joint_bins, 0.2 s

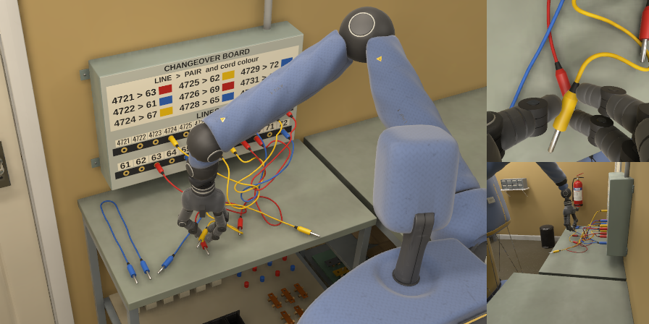R joints 122 8 -128 107 -56 13 -56, 735 28 66, 15 -9 -98, -49 -87 0, 8, tips 0 -17 175, 15 17 177, -15 11 178. Torso joints 597. Base. Camera -484 616 1312, 69 -40 -60, -48 -88 3

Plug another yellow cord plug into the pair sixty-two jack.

127 132 124 129 139 122 69 0 128 128 128 128 128 128 128 128 128 127 128 128 128
